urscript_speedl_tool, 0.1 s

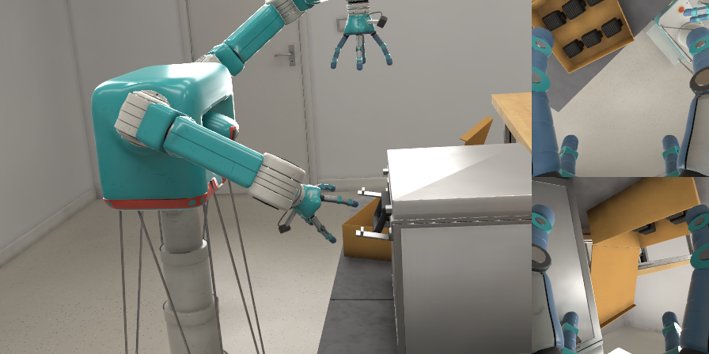R 120 558 1764, 68 56 47, 9 -71 70, 126, tips 0 -73 123, 72 0 123, 0 72 123, -72 0 123. L 235 209 1948, 0 100 0, -18 0 -98, 126, tips 0 73 123, 73 0 123, 0 -73 123, -73 0 123. Camera 752, -2 25 97, 100 8 0

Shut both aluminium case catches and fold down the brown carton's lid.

speedl(in_tool([-0.008, 0.006, -0.015, 0.00, 0.00, 0.00]), a=5) # right
rq_move(0) # right
set_thumb([0.000, 0.000, 0.000]) # right
set_index([0.000, 0.000, 0.000]) # right
set_middle([0.000, 0.000, 0.000]) # right
set_ring([0.000, 0.000, 0.000]) # right
speedl(in_tool([0.000, 0.000, 0.000, 0.00, 0.00, 0.00]), a=5) # left
rq_move(0) # left
set_thumb([0.000, 0.000, 0.000]) # left
set_index([0.000, 0.000, 0.000]) # left
set_middle([0.000, 0.000, 0.000]) # left
set_ring([0.000, 0.000, 0.000]) # left
